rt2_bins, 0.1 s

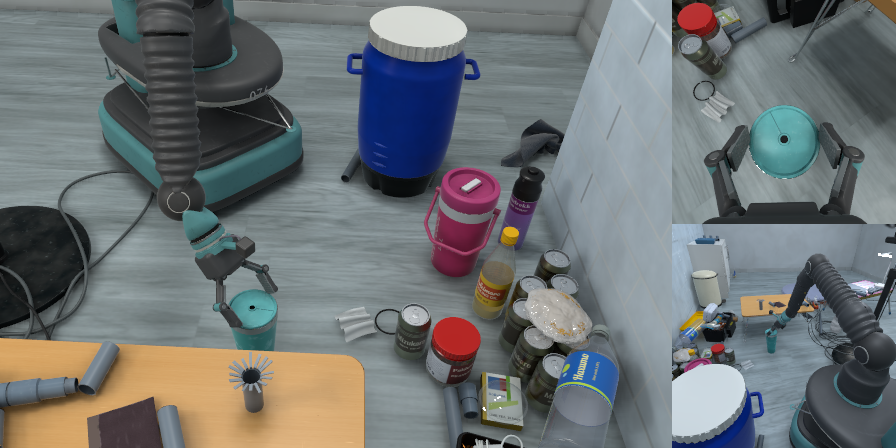R 685 -322 194, 62 13 -78, 21 -98 0, 85. Camera 1256 -695 1015, -52 52 -68, 68 73 3

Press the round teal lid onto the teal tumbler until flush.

0 128 128 132 128 128 128 56
